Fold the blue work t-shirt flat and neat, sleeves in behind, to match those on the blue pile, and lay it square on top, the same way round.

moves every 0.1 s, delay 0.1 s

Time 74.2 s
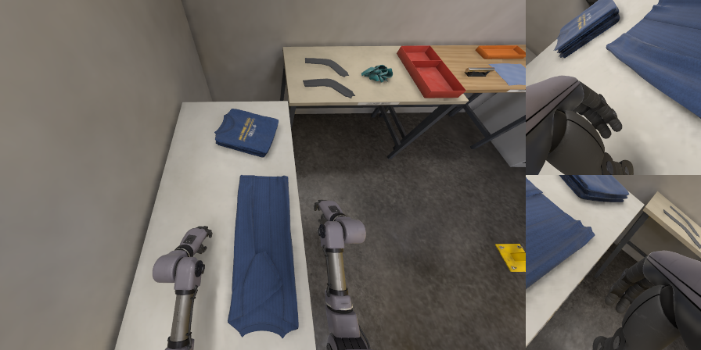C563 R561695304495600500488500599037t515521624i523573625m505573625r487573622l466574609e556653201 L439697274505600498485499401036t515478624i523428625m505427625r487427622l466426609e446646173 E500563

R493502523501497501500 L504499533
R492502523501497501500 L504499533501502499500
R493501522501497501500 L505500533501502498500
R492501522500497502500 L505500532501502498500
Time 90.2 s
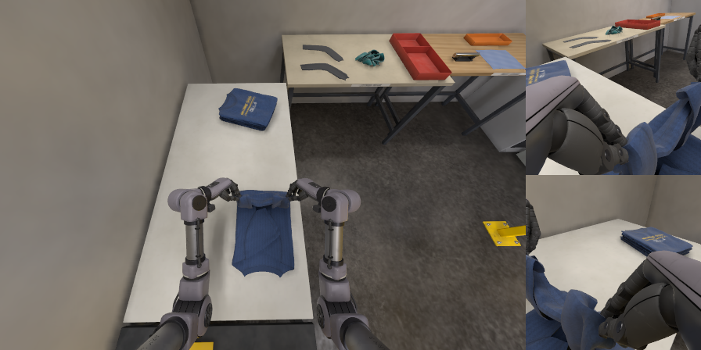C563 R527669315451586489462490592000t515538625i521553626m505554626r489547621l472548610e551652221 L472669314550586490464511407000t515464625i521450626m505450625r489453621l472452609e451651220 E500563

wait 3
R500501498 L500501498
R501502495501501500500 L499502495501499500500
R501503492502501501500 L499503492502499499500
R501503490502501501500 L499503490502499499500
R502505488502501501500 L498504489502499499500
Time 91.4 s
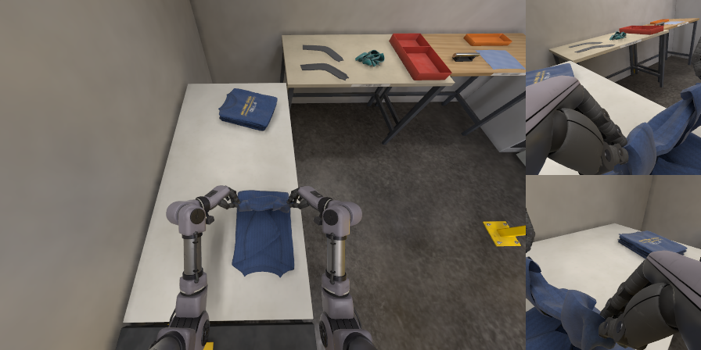C563 R528672307449586496465484592000t515538625i521553626m505554626r489547621l472548610e553653207 L471672306551586498467517407000t515464625i521450626m505450625r489453621l472452609e450653206 E500563

R502509482504503501500 L498509482504497499500
R502510483504503500500 L498510482504498499500
R501510484504502500500 L498510483503498500500
R501511484503502500500 L499510484503498500500
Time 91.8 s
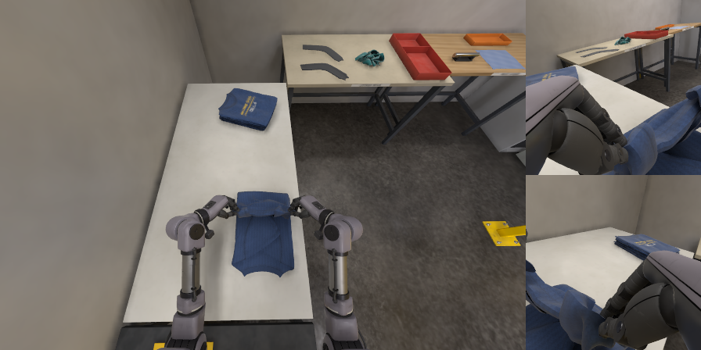C563 R529676300449586503469478592000t515538625i521553626m505554626r489547621l472548610e553652196 L471676299552586504471522407000t515463625i521449626m505450625r489453621l472452609e450652195 E500563

R502511484503502500500 L500511484504498500500
R501511484504502500500 L498512484504498500500
R501511485504502500500 L499512485504498500500
R500512485504502500500 L500512486504498501500
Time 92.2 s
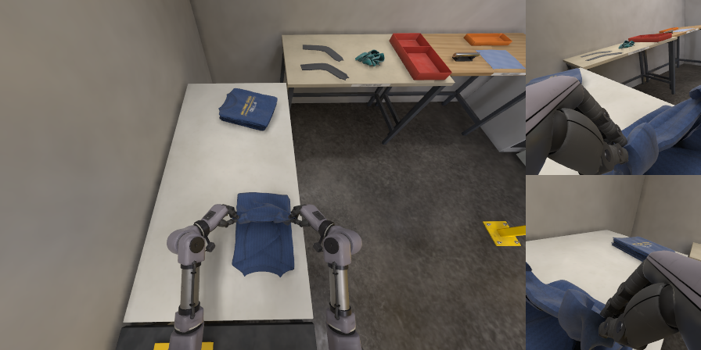C563 R530681293449585509471473592000t515538625i521553626m505554626r489547621l472548610e554650186 L470681293551585510474527407000t515463625i521449626m505450625r489453621l472452609e451650185 E500563

R500512485504502499500 L500512486503498501500
R500513485504502499500 L500513485503498501500
R500513486503502499500 L499513486504498501500
R500514487503502499500 L500514486504498501500
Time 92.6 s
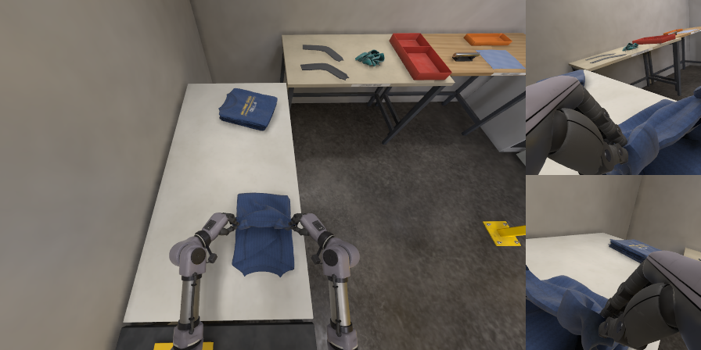C563 R530686287450585515473468591000t515538625i521553626m505554626r489547621l472548610e552648178 L470686287550585516476532408000t515463625i521449626m505450625r489453621l472452609e452648177 E500563

R500514487504502499500 L499514487504498501500
R500515487504502498500 L500515487504498502500
R500515487504502498500m500484492 L500515487503497502500m500512493
R500516487503502498500 L500515487503497502500
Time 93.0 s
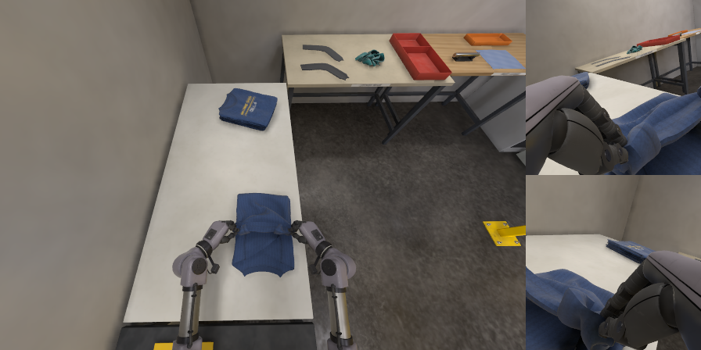C563 R530692282452585521475464590000t515538625i521553626m505554627r489547621l472548610e552645171 L470692282547585523478536410000t515463625i521449626m505450625r489453621l472452609e453645170 E500563

R501516488503502498500 L500516488504498502500
R500515489503502498500 L500515489504499502500
R500513491503502498500 L500513491503499502500
R499511492503502498500 L500511492502498502500
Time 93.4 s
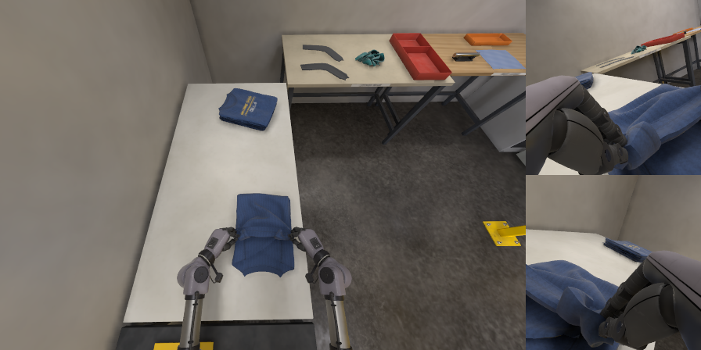C563 R530699278455585527477460589000t515538625i521553626m505554627r489547621l472548610e551643167 L470698277544585529479540411000t515463624i521449626m505450625r489453621l472452609e453643166 E500563

R500509494502501498500 L500509494
R500507495 L501507496501499501500
R500506497501500499500 L500506497501500501500
L501503498501500501500
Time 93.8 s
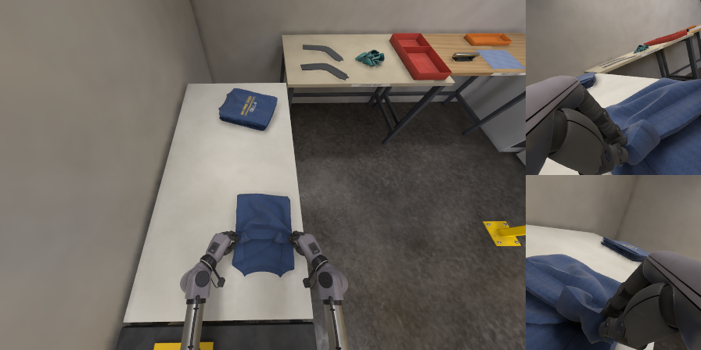C563 R530702275458586530477458588000t515538625i521553626m505554627r489547621l472548610e551642166 L470702275542586531480542411000t515463624i521449626m505450625r489453621l472452609e454642165 E500563

R500501499 L500501499
hold
hold
hold
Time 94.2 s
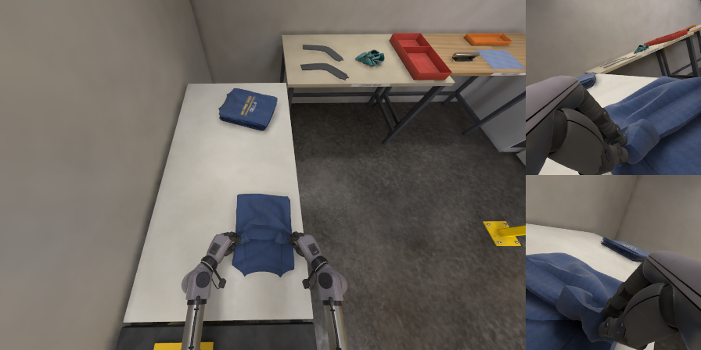C563 R530703275458586530477458588000t515538625i521553626m505554627r489547621l472548610e551642165 L470703275541586531480542412000t515463624i521449626m505450625r489453621l472452609e454642164 E500563

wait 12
R500501499 L500501498
R500501498 L500501497
R500502496499500500500 L499502495499500500500
R500503495 L499503493
R500504494499499499500 L500504491499501501500
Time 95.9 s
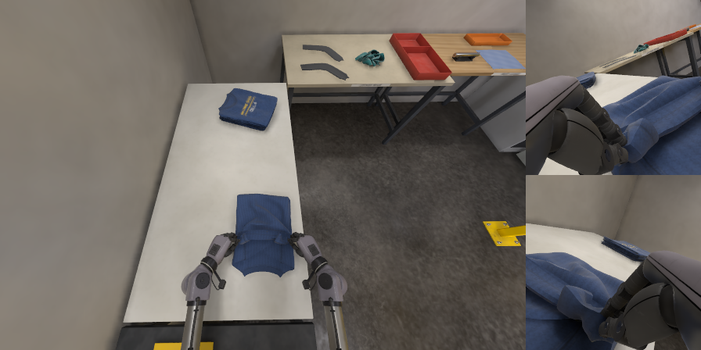C563 R530703274458586529477459588000t515538625i521553626m505554627r489547621l472548610e551641165 L470703273541586531480541411000t515463624i521449626m505450625r489453621l472452609e453641163 E500563

R500504494499499499500 L500504490499501501500
R501504494498499499500 L500504490498501501500
R500504494 L499504490
R500504493499500499500 L500504490
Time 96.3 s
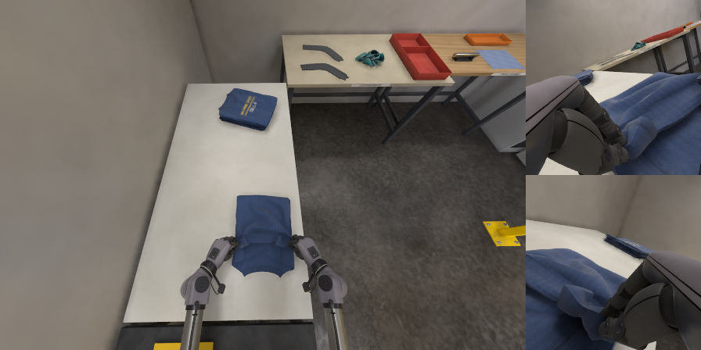C563 R531705271459587527476461589000t515538625i521553626m505554627r489547621l472548610e551641164 L470705269540587529478539411000t515463624i521449626m505450625r489453621l472452609e453640161 E500563

R500504493499500499500 L500505490499501501500
R500504493498499499500 L500505490498501501500
R500504494 L500504491
R500504494499499499500 L500504491498500501500
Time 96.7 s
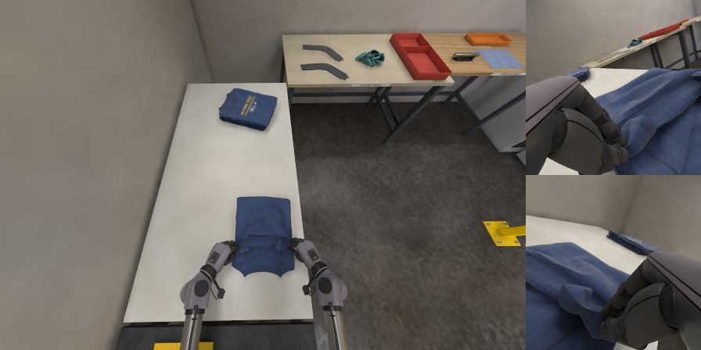C563 R531707268460588525474463589001t515538625i521553626m505554627r489547621l472548610e551640162 L470707265540588527477538410000t515463624i521449626m505450625r489453621l472452609e453638159 E500563

R500504494 L499504491
R501503496499500500500 L500502494499501500500
R501502498499500500500 L499502496
R500501499 L500501498
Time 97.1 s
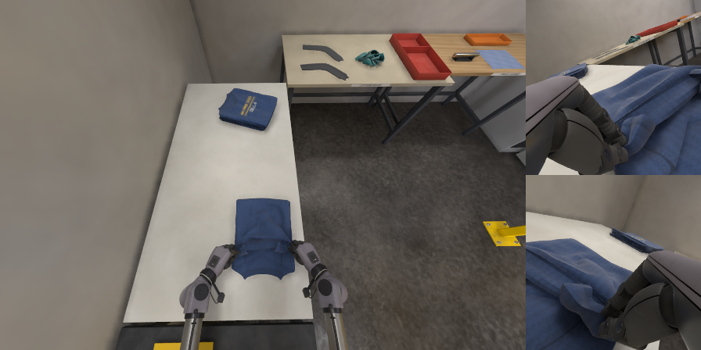C563 R531708266460588524474464589001t515538625i521553626m505554627r489547621l472548610e551640162 L470708262539588525476536410000t515463624i521449626m505450625r489453621l472452609e453638157 E500563

hold
hold
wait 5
R500500500499500500500t506540478i498476489m500487493r500503501l499503500 L500500500499500500500t505462480i498522489m500508495r500497501l499497501
R500500500498499500500t502517492i500497498m500501497r499509501l498509501 L500500500498501500500t502483492i500501499m500495499r499491501l498489501
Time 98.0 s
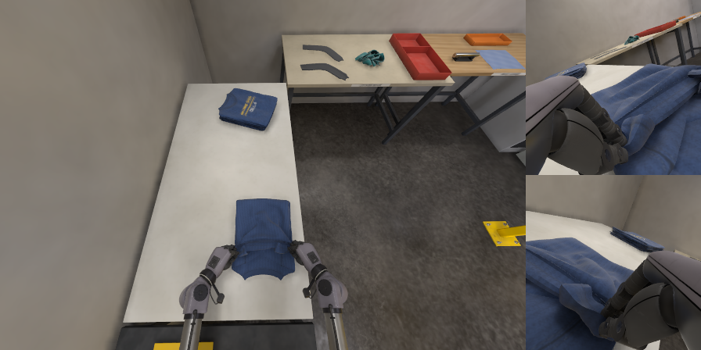C563 R531708266460589524474464590001t515538625i521553626m505554627r489547621l472548610e551640162 L470708261539589525476536410000t515463624i521449626m505450625r489453621l472452609e453638157 E500563

R500500499496498500500t500489500i502517501m500511498r498527502l495525501 L500501500496502500500t500509499i502483500m500484500r498473502l495476501
R500501499495498500500t500478500i502518499m500516499r497529501l495524500 L500501499495502501500t500521501i502477500m500481501r497471501l495476500
R500501499494498500500t500473500i502521498m500518499r498518499 L500501499494502500500t500526502i502479499m500483500r498482499
R500501498494497500500t500486500i501511499m500512500 L501501498494502500500t500514501m500488500l499494499
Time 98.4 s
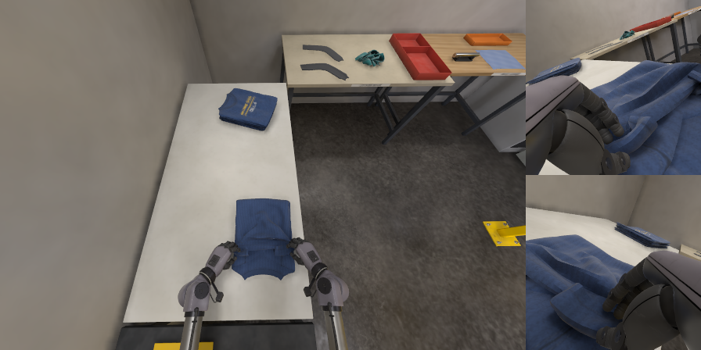C563 R531709266460590516471471591036t515521625i523571626m505571625r487576623l466574610e551640163 L470709261540590517474530408036t515479625i523427626m505430626r487424623l466426610e453638159 E500563

R499500497494497500500t500497500l499503499 L500501498494503500500t500504500l499498499
R499500496495498500500 L501500497495503500500t500499500i500499500
R499501495495498500500 L500501496495503501500
R499501494494497499500 L501501495494502501500i500501500
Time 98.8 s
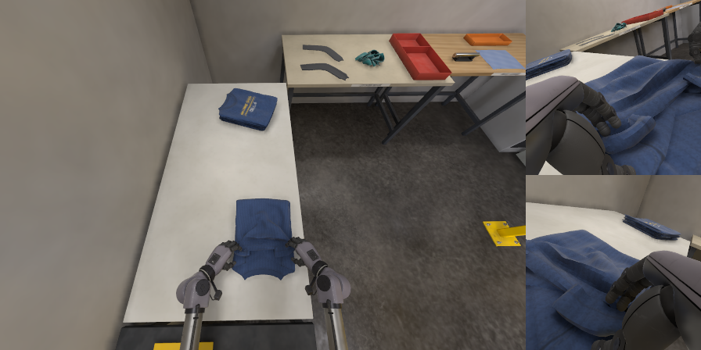C563 R530709264459591509468477592044t515517625i523577626m505577625r487577622l466577609e550641164 L470709259540591510470523407044t515483625i523423625m505424625r487424622l466424609e453639160 E500563

R500501494493497499500 L501501494493502500500
R499501493494497500500 L501500494493503500500
R498501492494497500500 L500501493494503500500
R499501491494497500500 L501501492494503501500
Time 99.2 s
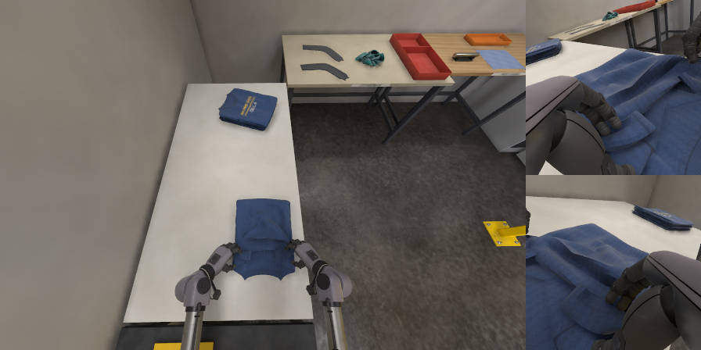C563 R530710260460592498464486592044t515517625i523577626m505577625r487577622l466577609e550641165 L471710256540592499466514407044t515483625i523424625m505423625r487423622l466423609e454640161 E500563

R499501491494498500500 L501501492494502501500
R499501490494498499500 L501500492495502500500
R499501490495498500500 L501501491495502500500
R498500490495498500500 L500501490495502500500
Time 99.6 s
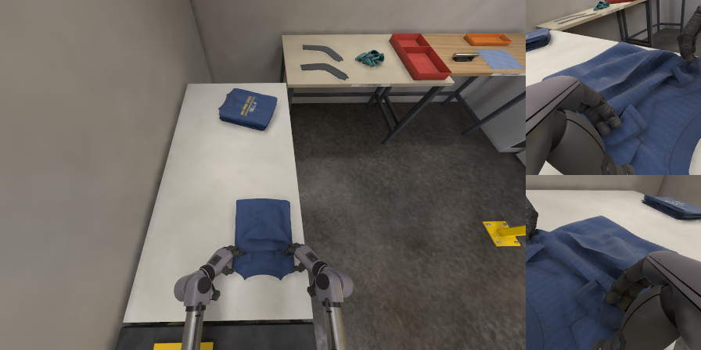C563 R530710256460591489461494592044t515517625i523577626m505577625r487577622l466577609e549641165 L471710252540591490463506407044t515483625i523424625m505423625r487423622l466423609e455640161 E500563

R499500490496498500500 L502501491496502500500
R499501490497498500500 L501501491497502500500
R500501489497498501500 L500501491497502499500
R500500489 L500500490
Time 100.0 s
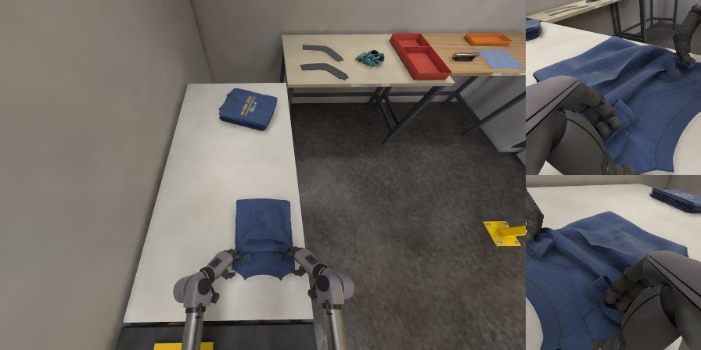C563 R529710251461590483458498591044t515517625i523577626m505577625r487577622l466577609e549640163 L471710248540591485461502408044t515483625i523424625m505423625r487423622l466423609e455639160 E500563

R499499489 L500499491498501499500
R499498489499500501500 L500498490
R500495489 L500495490500500499500
R501493488 L500492490
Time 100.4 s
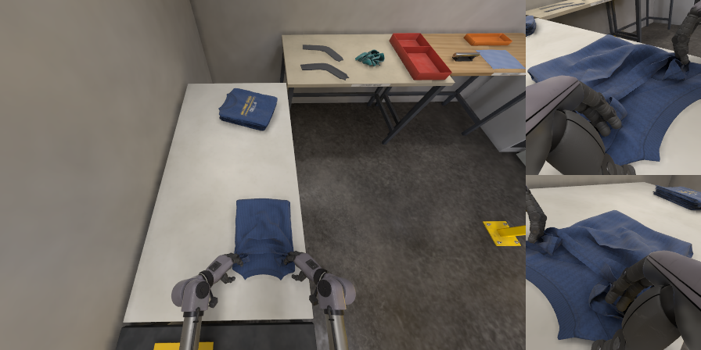C563 R529709247460590482458499591044t515517625i523577626m505577625r487577622l466577609e550638160 L472709244541590483460501408044t515483625i523424625m505423625r487423622l466423609e454637157 E500563

R500491489500500501500 L500490490
R500489492 L500489493500500499500
R501488496500500501500 L500489497
R501488499500500502500 L499488500500500498500
